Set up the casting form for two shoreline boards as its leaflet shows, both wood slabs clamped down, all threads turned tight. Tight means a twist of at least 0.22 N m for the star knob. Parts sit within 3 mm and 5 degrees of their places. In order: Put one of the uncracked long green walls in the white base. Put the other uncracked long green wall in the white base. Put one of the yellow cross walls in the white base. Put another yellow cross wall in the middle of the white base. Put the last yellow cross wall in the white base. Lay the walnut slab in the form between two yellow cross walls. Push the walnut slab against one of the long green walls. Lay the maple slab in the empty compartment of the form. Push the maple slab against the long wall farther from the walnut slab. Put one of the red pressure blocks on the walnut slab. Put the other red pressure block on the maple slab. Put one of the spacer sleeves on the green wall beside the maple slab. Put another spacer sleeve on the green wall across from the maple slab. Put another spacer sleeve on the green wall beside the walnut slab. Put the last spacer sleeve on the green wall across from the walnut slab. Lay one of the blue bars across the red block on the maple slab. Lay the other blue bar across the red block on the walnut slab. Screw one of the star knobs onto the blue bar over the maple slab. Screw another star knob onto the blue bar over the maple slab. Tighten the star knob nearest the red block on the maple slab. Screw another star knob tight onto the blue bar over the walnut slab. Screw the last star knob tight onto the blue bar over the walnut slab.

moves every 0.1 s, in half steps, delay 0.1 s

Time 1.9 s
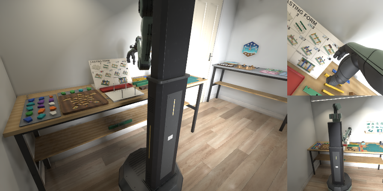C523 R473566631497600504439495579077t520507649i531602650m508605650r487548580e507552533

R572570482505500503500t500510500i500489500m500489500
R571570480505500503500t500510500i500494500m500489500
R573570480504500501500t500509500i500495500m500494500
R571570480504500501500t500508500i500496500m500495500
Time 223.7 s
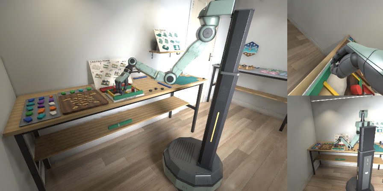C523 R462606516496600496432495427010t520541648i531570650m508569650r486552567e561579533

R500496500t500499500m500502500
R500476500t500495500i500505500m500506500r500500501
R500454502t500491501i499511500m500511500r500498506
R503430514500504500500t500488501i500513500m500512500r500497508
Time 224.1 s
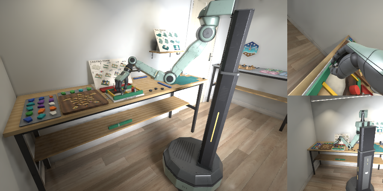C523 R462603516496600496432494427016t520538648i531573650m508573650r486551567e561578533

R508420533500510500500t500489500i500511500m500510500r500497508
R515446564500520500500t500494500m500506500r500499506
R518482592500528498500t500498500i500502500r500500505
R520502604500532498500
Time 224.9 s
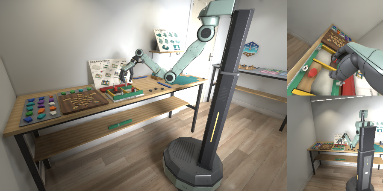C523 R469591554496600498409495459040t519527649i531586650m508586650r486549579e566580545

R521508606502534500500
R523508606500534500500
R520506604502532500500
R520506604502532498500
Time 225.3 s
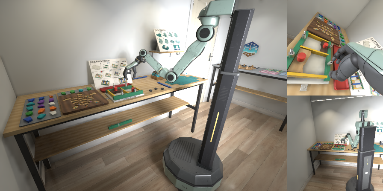C523 R474593577495600499402495483040t519527649i531586650m508586650r486549579e570580551

R520506604502532500500
R520508604502532500500
R523508606502532498500
R520506604502532500500
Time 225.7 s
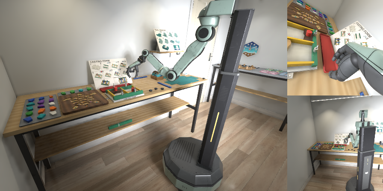C523 R479594601496600500400496508040t519527649i531586650m508586650r486549579e572579558

R520506604502534500500
R521506606502534500500
R520506604502532500500
R520508604502532500500
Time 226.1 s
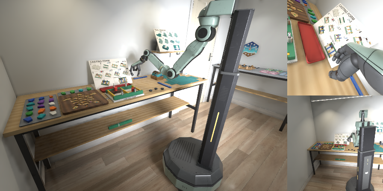C523 R484596625497600501406497533040t519527649i531586650m508586650r486549579e573576566

R520508604502532500500
R521506606502532500500
R520506604502534500500
R518506604502534500500
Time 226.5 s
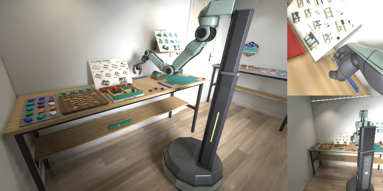C523 R488597646497600501415497553040t519527649i531586650m508586650r486549579e572572573

R518506604502532500500
R520506604502532500500
R520508602502532500500
R518526592502528500500
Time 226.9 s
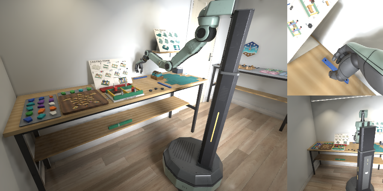C523 R493599672499600501434498575040t519527649i531586650m508586650r486549579e569561586

R513544575502524500500
R507548546502516502500
R499542516
R498530500
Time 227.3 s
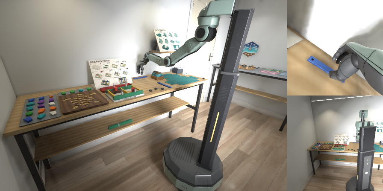C523 R495608683499600501443498582040t519527649i531586650m508586650r486549579e568554591

R497512496502500500500
hold
R498502498
R500502500
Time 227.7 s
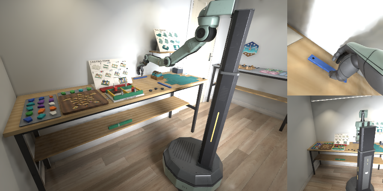C523 R495611683499600502443498582040t519527649i531586650m508586650r486549579e568555591

hold
hold
hold
R500518498t500504500i500497500m500497500
R502534498t500506500i500495500m500495500
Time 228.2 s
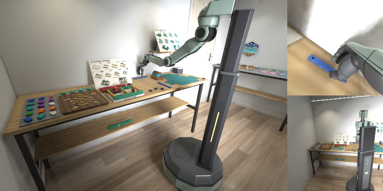C523 R495611683499600502443498582040t519527649i531586650m508586650r486549579e568555591

R502536498t500506500m500495500
R500528500t500505500i500495500m500495500
R500518500t500504500i500495500m500495500
R500508500t500504500i500495500m500495500
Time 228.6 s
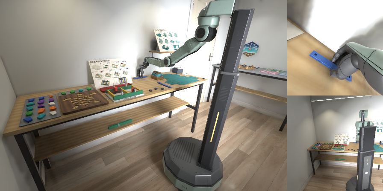C523 R495619683499600502443498582027t520533649i531580650m508580650r486549579e568555591

Rt500505500i500495500m500495500
Rt500505500i500495500m500495500
Rt500502500i500499500m500499500
Rt501511497i499496499m500496498r500500499
Rt502521493i498492497m500492496r500500496
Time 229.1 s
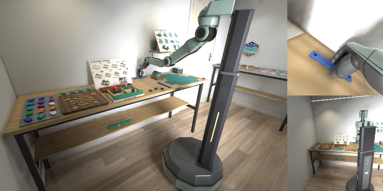C523 R495619683499600502443498582021t520534650i531575650m508575651r486549579e568554591

R500504500t502527491i498488496m499488495
R500494500r500500496
R500482498t502526491i498487496m499487495r500500497
R497472486502494500500r500500497
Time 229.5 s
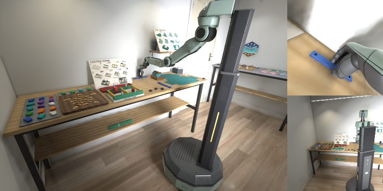C523 R495617683499600502443498582018t519537649i531575650m508575650r486549574e568555590

R494468469502488500500r500501497
R490470441500482500500
R487472421498474500500r500501497
R486478409498468500500
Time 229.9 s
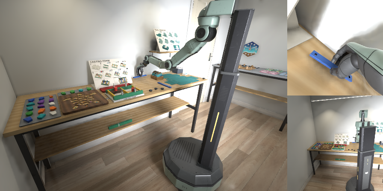C523 R493611671498600502432497573018t520537649i531574650m508574650r486550571e571564583

R485480403500466500500r500501497
R484482399500466498500
R484482397498464498500
R484482397496464501500r500501499
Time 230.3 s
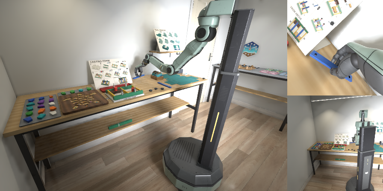C523 R490607652498600503417497556018t520537649i531574650m508574650r486551568e574571575

R484482399498464500500
R484482399498464498500
R484482399498466498500
R482482398498464500500
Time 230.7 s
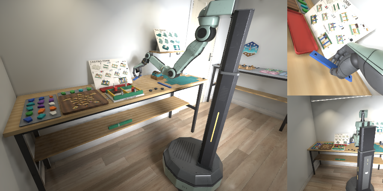C523 R487603629498600502405497532018t520537649i531574650m508574650r486551568e575577567

R482482398498464500500
R484482399498466498500
R484482399498464498500
R482482398496464499500
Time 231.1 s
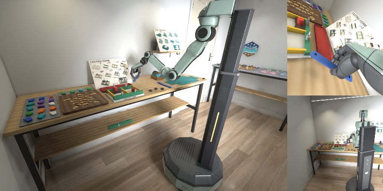C523 R484599606498600502400497505018t520537649i531574650m508574650r486551568e575580560

R482482398496466501500
R482480398498466500500
R484480399500464498500
R484482399498464498500
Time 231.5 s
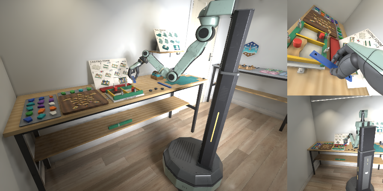C523 R480595584497600501402498479018t520537649i531574650m508574650r486551568e573581554

R482482400498464500500
R482484400498466500500
R483486401498466500500
R487494423498474500500
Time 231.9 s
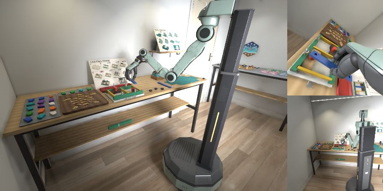C523 R477592561498600500412498453018t520537649i531574650m508574650r486551568e569580549

R492504451498484498500
R497508474498490498500
R498504490
R500500498
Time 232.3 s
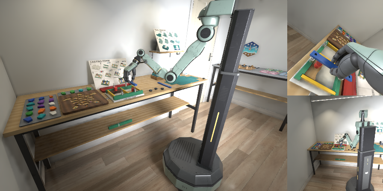C523 R475593551498600499418498443018t520537649i531574650m508574650r486551568e566580545

hold
hold
hold
R500502500498498500500
R498506500
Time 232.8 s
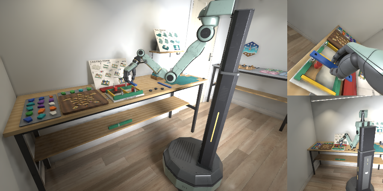C523 R475593551498600499418498443018t520537649i531574650m508574650r486551568e567580545

R498508500
R500510500
R500510500
R500508500
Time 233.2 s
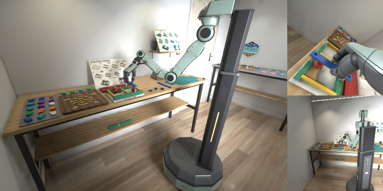C523 R475595551498600498418497442018t520537649i531574650m508574650r486551568e567580545

hold
hold
hold
R502518500
R500534500
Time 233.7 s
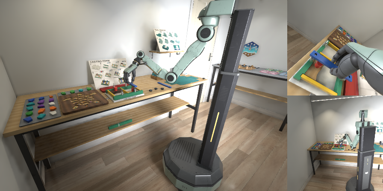C523 R475596551498600498418497442018t520537649i531574650m508574650r486551568e568581545

R500528500
R500510500
R500502500
hold
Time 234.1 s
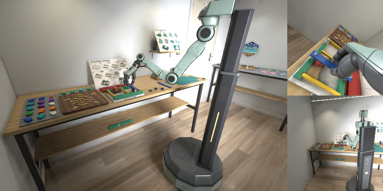C523 R475601551498600498418497442018t520537649i531574650m508574650r486551568e569582544

hold
Rt501513496i499494498m500493497
R500500500t499500500i500499500m500499500
Rt500499500i500501500m500501500
R500498500
Rt500500499i500501500m500501500
Ri500501500m500501500
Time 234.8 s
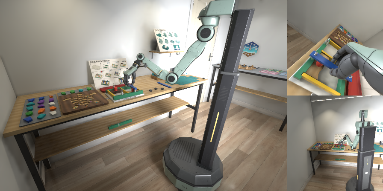C523 R475601551498600498418497442023t519534649i531576650m508576650r486551568e569582544

Rt500496500i500505500m500505500r500500501
R502496500t500492500i500508500m500509500r500498505
R507482503t500491501i500508500m500509500r500499506
R514468511t500495500r500499506
R538462527r500499506
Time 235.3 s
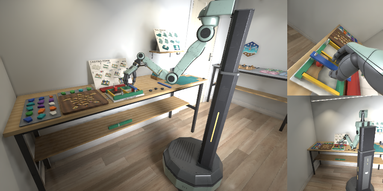C523 R476598552498600498418497442039t519527649i531584650m508585650r486550573e569582545

R563468543r500499505
R577482552r500499504
R578494554
R561508541
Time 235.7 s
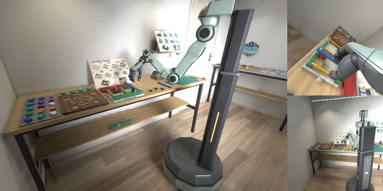C523 R490593561497600498418496443040t519526649i531585650m508586650r486549579e574583548

R538516525r500500501
R516514511m500499500
R505504503
hold
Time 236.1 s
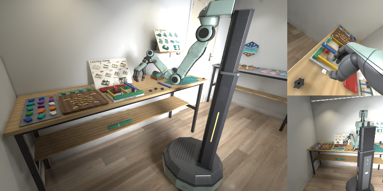C523 R497595566497600498418497442040t519526649i531585650m508586650r486549580e580585549

R500500500
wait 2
Re504496497
R500502500e507490495
Re509488494
